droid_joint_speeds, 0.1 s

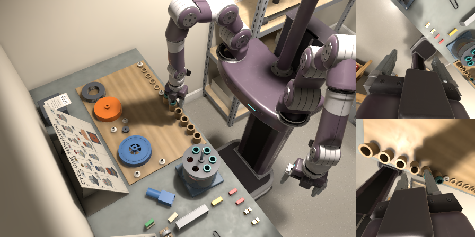R joints 6 30 33 119 -3 -3 -37, 324 -216 136, 1 0 -100, 56 -83 0, 45. L joints 52 -1 25 120 0 35 -20, 234 411 320, 0 0 -100, 53 -85 0, 94. Torso joints 851. Base. Camera 806 540 1313, -31 -47 -82, -85 53 1

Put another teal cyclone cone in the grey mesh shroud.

[0.67, 0.14, 0.04, -0.06, -0.19, -0.16, 0.15, 0.52, 0.00, 0.01, 0.00, 0.00, 0.00, 0.00, 0.00, 0.00, 0.000, 0.000, 0.000, 0.00]
